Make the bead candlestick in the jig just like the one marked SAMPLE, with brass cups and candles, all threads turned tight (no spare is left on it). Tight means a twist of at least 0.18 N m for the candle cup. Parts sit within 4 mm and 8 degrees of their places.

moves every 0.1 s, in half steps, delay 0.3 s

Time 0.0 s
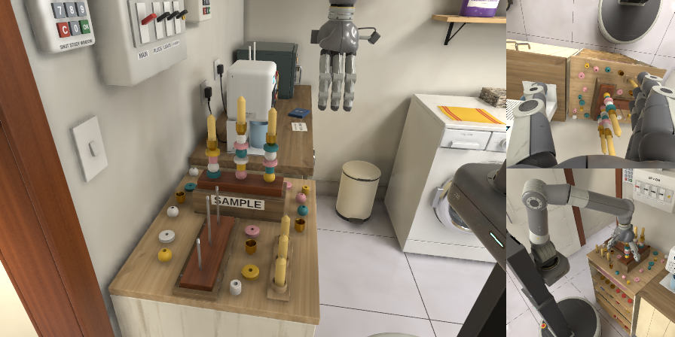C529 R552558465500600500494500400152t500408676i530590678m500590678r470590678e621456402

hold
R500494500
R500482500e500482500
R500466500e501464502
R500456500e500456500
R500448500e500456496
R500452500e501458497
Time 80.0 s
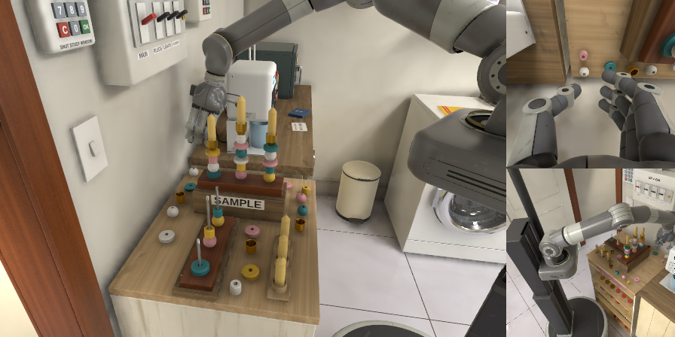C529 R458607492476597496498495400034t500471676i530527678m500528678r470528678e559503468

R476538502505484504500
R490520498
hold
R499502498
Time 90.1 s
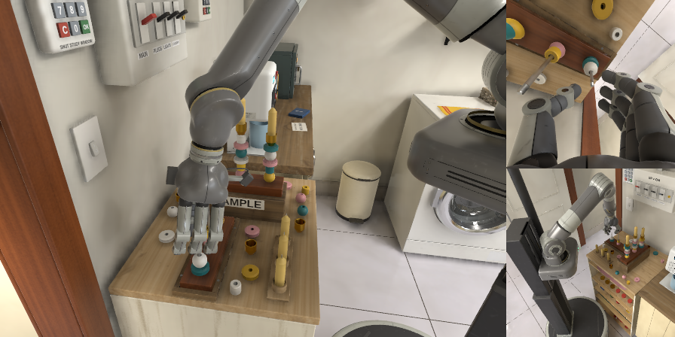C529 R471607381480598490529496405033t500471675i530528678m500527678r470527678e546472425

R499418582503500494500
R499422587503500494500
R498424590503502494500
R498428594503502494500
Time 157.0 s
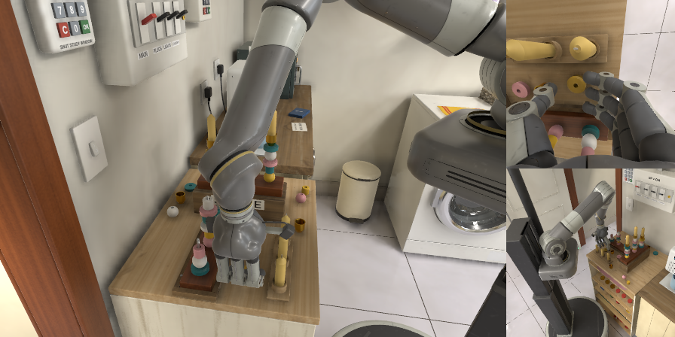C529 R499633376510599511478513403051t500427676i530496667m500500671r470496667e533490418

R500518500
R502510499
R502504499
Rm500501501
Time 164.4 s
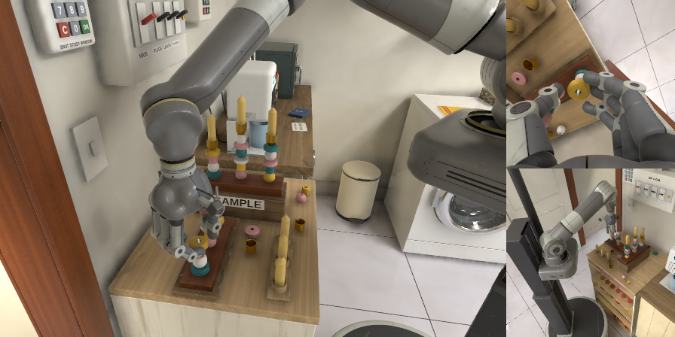C529 R470614377502600501431502427051t500436675i530496667m500510676r470496667e535487421

hold
Rt500498500
Rt500498500
Rt500498500
R500498500t500511501i500528511m500517501r500528511
R500486500t500519500i500529511r500529511
R500468500r500526509
R503442501t500514500
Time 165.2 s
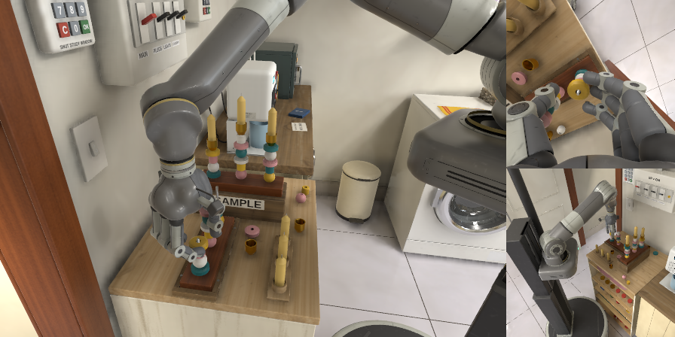C529 R470614377502600501431502427055t500430675i530497667m500509677r470496667e535487421

R501422502t500512500
R496420514501496502500t500512500
R489430531502490504500t500512500
R480442556506480506500t500512500
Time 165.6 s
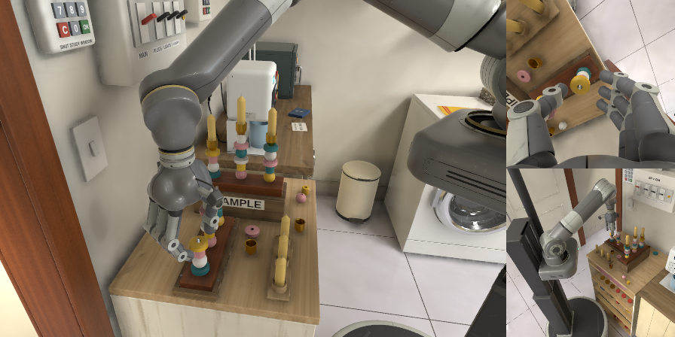C529 R470605377502600501431502427053t500449676i530524678m500525678r470525678e539480421

R473454580507472512500t500512500
R471468597507466517500t500512500e535480549
R473482605505464518500t500502500i500499500m500498500r500499500
R472490608503466519500t500503500i500501500m500499500r500501500
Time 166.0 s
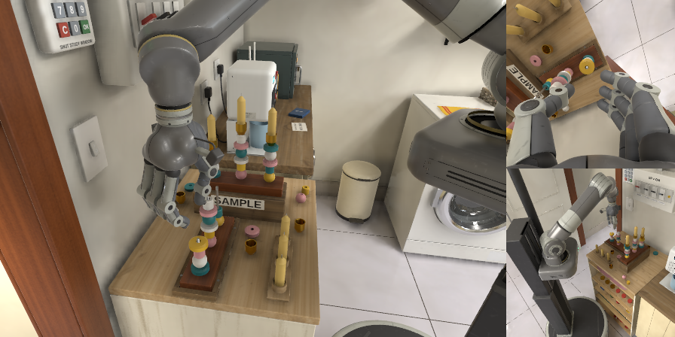C529 R465589389495600504442500418039t500464676i530525678m500526678r470525678e546472425

R474494607501470520500t500502500i500499500r500499500
R477494610499476519500t500506498i500498499m500498499r500498499
R479496613498482517500t500501500i500500499m500501500r500499500
R479498613497486515500t500502500i500501500r500501500
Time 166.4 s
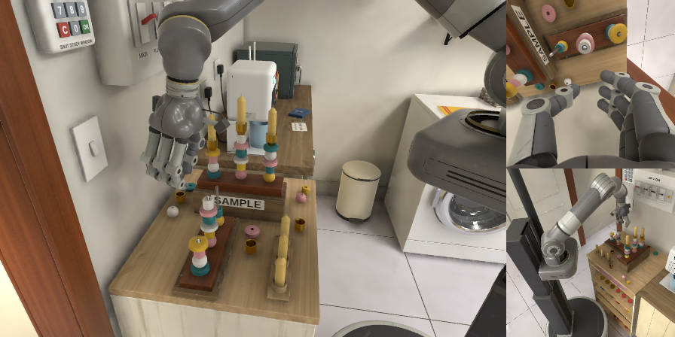C529 R460586410482598504463497407033t500468676i530525678m500525678r470525678e554470439

R479500613494490514500e538536575
R485506615493494513500
R487514616492498511500
R490526605491500509500
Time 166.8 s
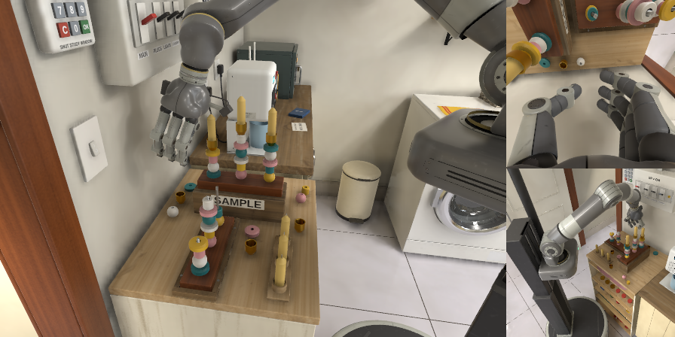C529 R454585434470595498477491403031t500471676i530525678m500525678r470525678e563475454

R496538590493500508500
R499550573494500506500
R498558551495498503500
R494570523496492500500
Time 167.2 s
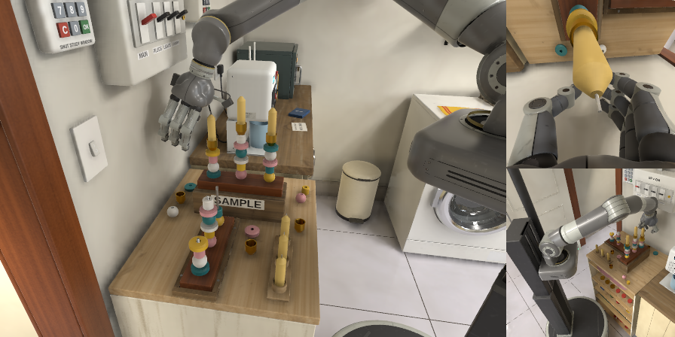C529 R452589459463593492480484403030t500472676i530525678m500525678r470526678e568487467

R487576498496484497500
R478582471498474496500
R474584451500468496500
R475574445500472496500e453572480
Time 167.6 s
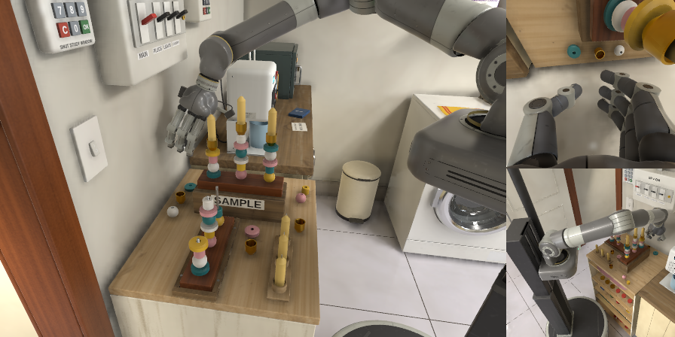C529 R451603468463592486485479403030t500472676i530525678m500525678r470526678e566502472

R480558454500478496500
R488536473501488497500
R496520488502496499500
R499508498
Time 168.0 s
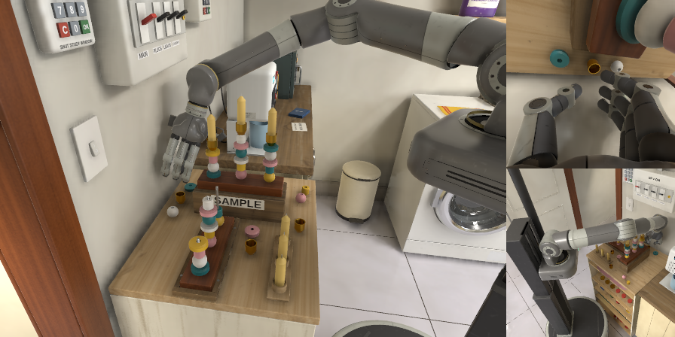C529 R445621457471593477506478403030t500472676i530525678m500525678r470526678e555518468

hold
R500500500
hold
hold
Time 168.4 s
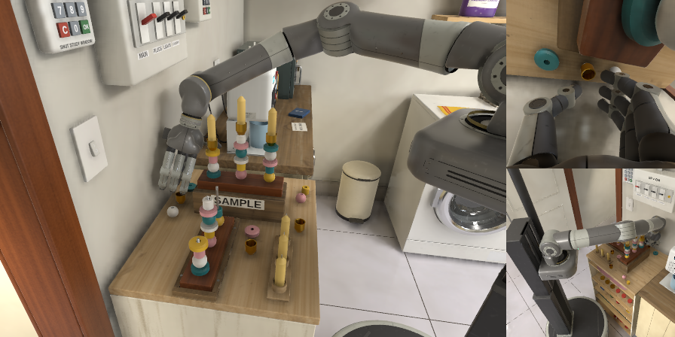C529 R444625455472593477509479403030t500472676i530525678m500525678r470526678e553520467

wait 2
R500508500499498498500r500499500
R500516500498498492500
R497528499498500488500
R497532499499500485500
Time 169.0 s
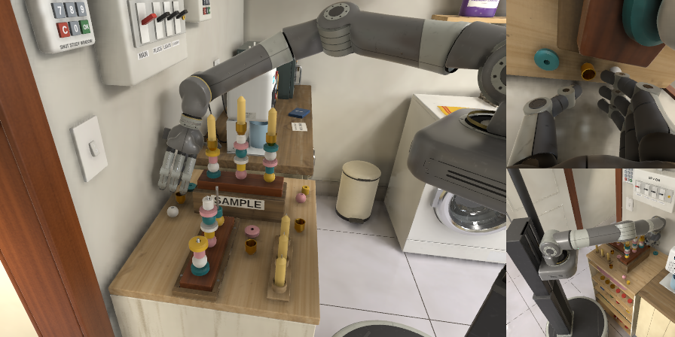C529 R444625455473593477509479403030t500472676i530525678m500525678r470526678e553521466

R499532498499500489500
R500524500
R502516499
R500506500
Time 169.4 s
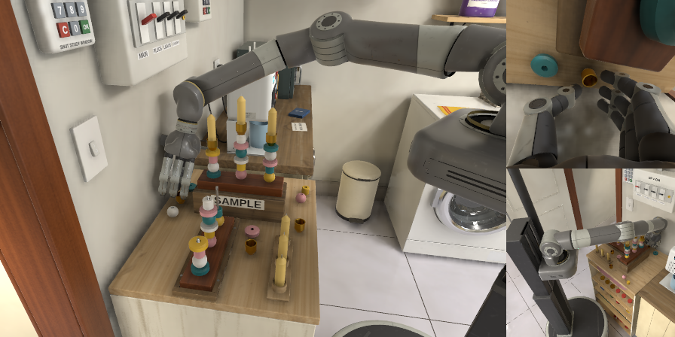C529 R444631455482595475508476403030t500472676i530525678m500525678r470525678e547528460

hold
hold
hold
Rt500508500i500492500m500492500r500492500
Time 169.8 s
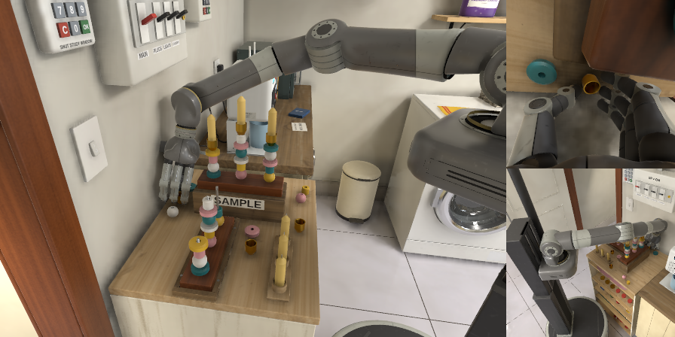C529 R444634455482595475508476403030t500472676i530525678m500525678r470525678e546529460

Rt500501500i500499500m500499500r500499500
Rt500504499i500498500m500498500r500498500
Rt500505500i500495500m500495500r500495500
Rt500504500i500495500m500495500r500495500
Rt500504500i500495500m500495500
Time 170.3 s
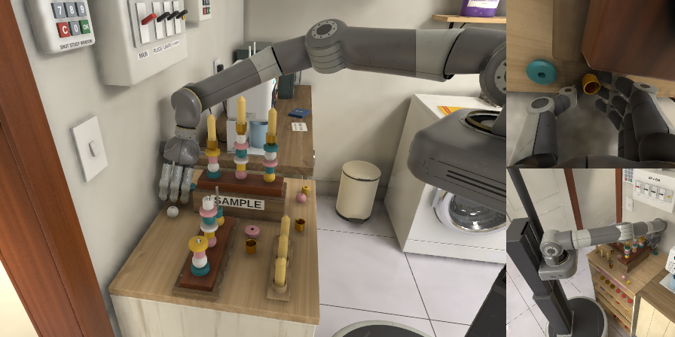C529 R444634455482595475508476403024t500475676i530522678m500522678r470522678e547529460

Rt500499500i500495500m500499500r500496500
Rt500502499i500499499m500498499r500499499
Rt500505498i500498499m500497499r500499499
Rt500505498i500500499m500498499
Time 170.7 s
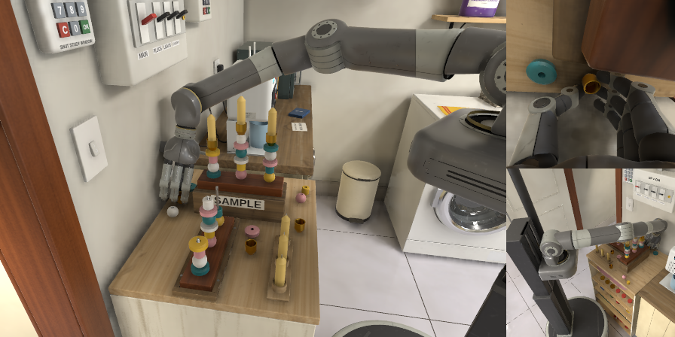C529 R444634455482595475508476403017t500478676i530517678m500519678r470516678e547529460

R501496502t500504499
R500492500t500504499i500498499m500498499
R501482502500502500500t500504499i500496499r500499500
R503474505500504500500
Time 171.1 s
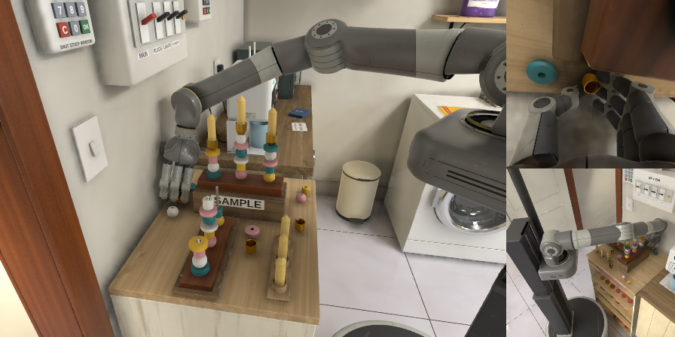C529 R444634455482595475508476403015t500480675i530518678m500518678r470516677e547529460

R509460516499512503500t500504499m500497499
R518448529498524505500t500505499i500496499r500499500
R528432544498536508500t500506498i500495498m500496499r500498499
R536420554498544510500t500507497e575420551
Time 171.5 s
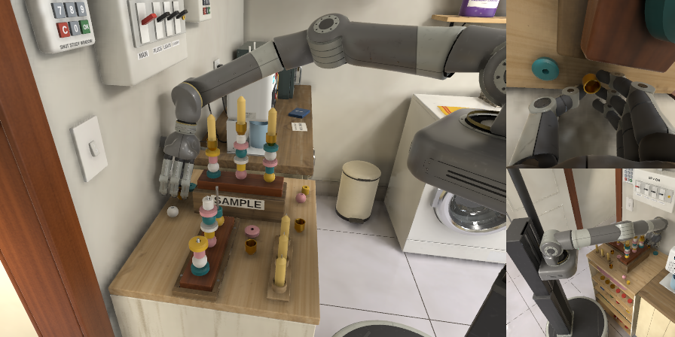C529 R445629456480595476503476403014t500481675i530518678m500517678r470515677e549524463

R535410549498544510500
R532402535500538509500i500494498m500496499r500498500
R526396515502528504500t500506498
R520392496502514499500
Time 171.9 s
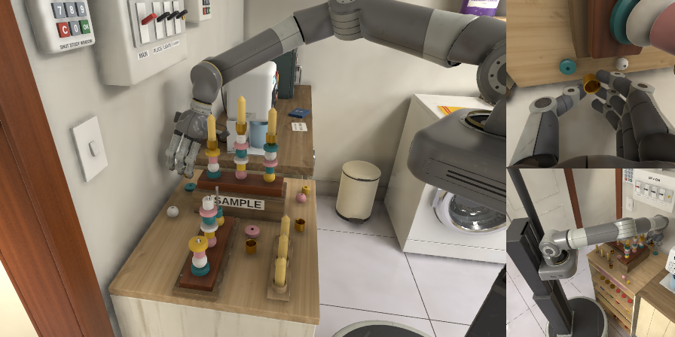C529 R452611467466593484475475407012t500482675i530518678m500517678r470513676e564506472

R515398478501502497500
R512410464502492495500
R510426451502484492500
R509442441502478492500
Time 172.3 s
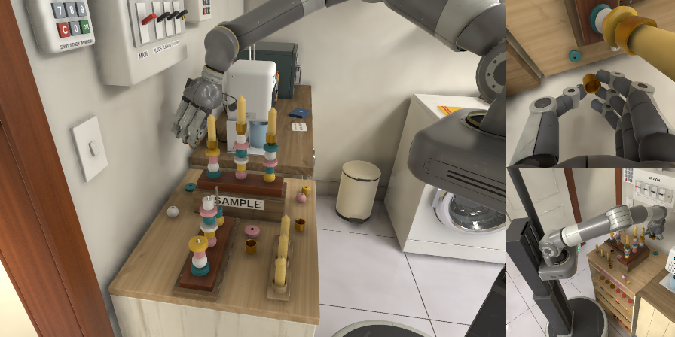C529 R457588467463592490463476410012t500482675i530518678m500517678r470512676e573485470

R511454428502470492500e498480483
R514464415505462493500e492484481
R515478401505456493500e484486479
R515490392505454493500e477492478
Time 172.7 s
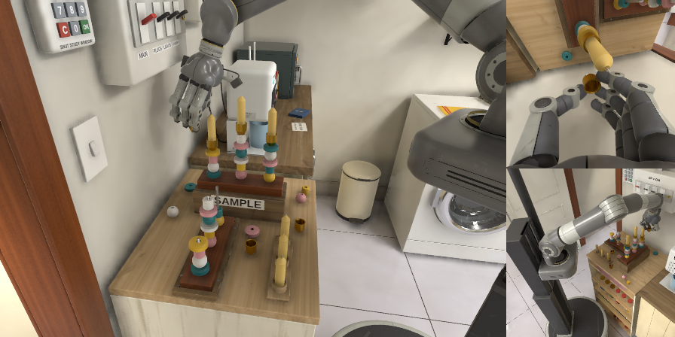C529 R459574454469594487477480405012t500482675i530518678m500517678r470512676e574477465

R517504391505452493500
R517516393503452494500
R518526395502454495500
R518534397503454496500
